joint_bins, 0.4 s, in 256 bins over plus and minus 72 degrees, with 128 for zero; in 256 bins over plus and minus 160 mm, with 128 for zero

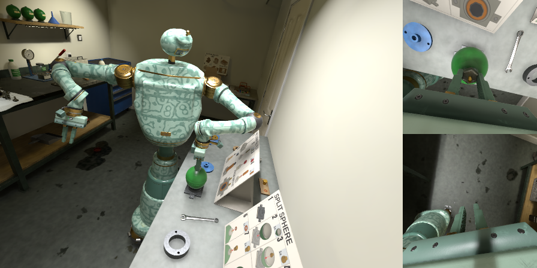R joints 59 94 -69 135 -144 89 11, 335 -423 222, 29 -18 -94, 12 -97 22, 19. L joints 69 46 -81 118 -144 110 112, 376 182 157, 0 0 -100, 97 -23 0, 32. Torso joints 466. Base. Camera 1117 62 733, -88 13 -47, 7 99 14

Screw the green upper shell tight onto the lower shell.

128 128 128 128 128 128 128 44 134 129 121 128 133 122 94 50 128 128 128 128
